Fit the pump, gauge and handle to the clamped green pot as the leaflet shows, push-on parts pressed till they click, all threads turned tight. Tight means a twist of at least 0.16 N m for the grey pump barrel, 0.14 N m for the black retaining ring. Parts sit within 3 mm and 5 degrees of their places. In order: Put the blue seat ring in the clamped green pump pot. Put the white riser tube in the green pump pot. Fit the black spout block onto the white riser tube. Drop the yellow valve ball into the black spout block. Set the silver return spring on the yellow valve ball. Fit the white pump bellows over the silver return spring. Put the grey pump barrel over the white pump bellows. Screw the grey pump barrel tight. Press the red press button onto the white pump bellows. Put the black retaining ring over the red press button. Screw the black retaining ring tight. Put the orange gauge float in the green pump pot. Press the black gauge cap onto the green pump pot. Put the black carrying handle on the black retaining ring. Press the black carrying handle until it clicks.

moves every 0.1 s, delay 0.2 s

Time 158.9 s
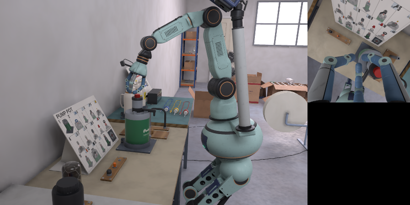C513 R474562567462592487508518598015t500483645i512507644m487507644e574468597

R492533469507474512500t500497502
R491540469509474509500
R492542471509474507500
R492541472509474507500
R492541471510475508500
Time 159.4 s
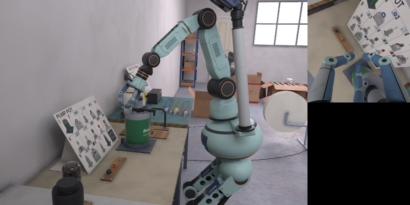C513 R469579550454586478458501591024t500480647i517510646m483510646e561472591

R493542471510476506500
R493541471511475501500
R492538473513476497500
R493531477514479492500
R493526481514482489500
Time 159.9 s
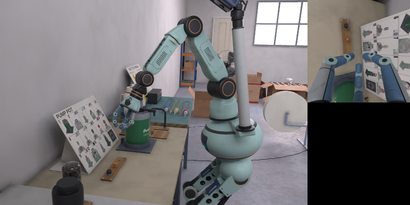C513 R464601535461589475422483561025t500480647i517510647m482510647e543484580

R494523482513484488500
R494522483513485488500
R494523483513484488500
R494524483512484489500
R495528484510484491500
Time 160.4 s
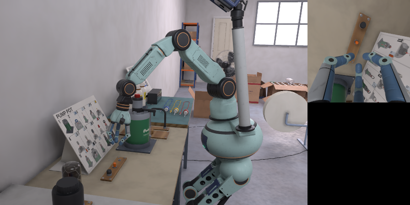C513 R461614526489599491405492529025t500480647i517510647m482510647e529501568

R496529487507487493500
R497525492503493497500
R499517497
R500508499
hold
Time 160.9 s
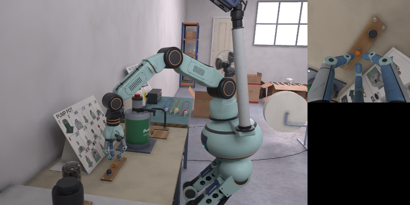C513 R460628520501600500400501510025t500480647i517510647m482510647e521518560

hold
hold
hold
R501508500
R502516500
R502518500
